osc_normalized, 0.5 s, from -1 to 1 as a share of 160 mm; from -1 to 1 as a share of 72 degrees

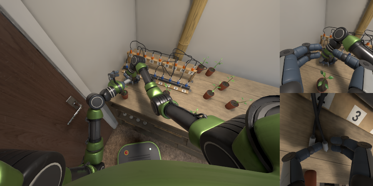R 651 -23 863, -3 -9 -100, -1 -100 9, 18, tips 0 -18 129, 12 18 131, -12 18 131. L 544 43 1115, 95 -27 -18, -27 -96 0, 27, tips 0 23 129, 12 -22 131, -12 -21 130. Base. Camera 99 -9 1610, 51 -7 -86, -13 -99 0

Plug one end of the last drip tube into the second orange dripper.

[-0.003, 0.000, -0.043, 0.000, 0.000, 0.000, 0.65, 0.000, -0.007, 0.004, 0.000, 0.000, 0.000, 0.000, 0.000, 0.000, 0.000, 0.002, 0.000, 0.000, 0.000, 0.000, 0.57, 0.000, 0.000, 0.000, 0.000, 0.000, 0.000, 0.000, 0.000, 0.000, 0.000, 0.000, 0.000]
